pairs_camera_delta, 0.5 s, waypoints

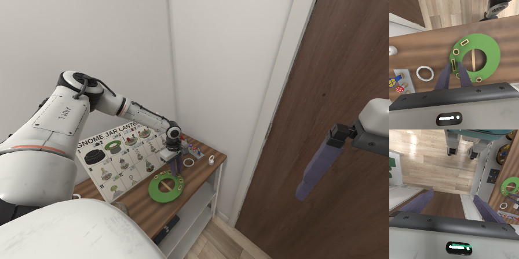R 244 133 192, 0 85 53, -77 -34 55, 128. L -92 220 671, 0 85 53, -66 40 -64, 25. Base. Head 40 32. Camera 590, 0 -85 -53

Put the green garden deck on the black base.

R: position x=+0 y=+0 z=+0 | L: position x=+0 y=+14 z=+10 rotation rx=+0.0 ry=+0.0 rz=+0.0 | base forward=+0 left=+0 turn_left=+0.0 | head pan=-0.1 tilt=+0.1
